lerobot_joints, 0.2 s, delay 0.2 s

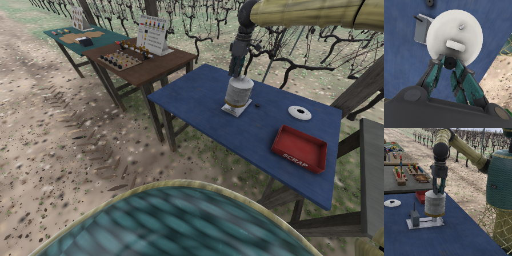R joints 123 10 61 75 -53 -80 -21, 823 85 233, 1 0 -100, -97 26 -1, 25. Torso joints 512. Base. Camera 122 30 557, 60 26 -76, 40 -92 0
{"j1.pos": 122.9, "j2.pos": 10.0, "j3.pos": 61.4, "j4.pos": 75.3, "j5.pos": -53.0, "j6.pos": -79.9, "j7.pos": -21.3, "grip.pos": 22, "t1.pos": 512.0, "forward.pos": 0.0, "left.pos": 0.0, "turn_left.pos": 0.0}

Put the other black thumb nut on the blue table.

{"j1.pos": 124.0, "j2.pos": 9.7, "j3.pos": 61.6, "j4.pos": 75.2, "j5.pos": -51.9, "j6.pos": -80.7, "j7.pos": -20.9, "grip.pos": 17, "t1.pos": 512.0, "forward.pos": 0.0, "left.pos": 0.0, "turn_left.pos": 0.0}
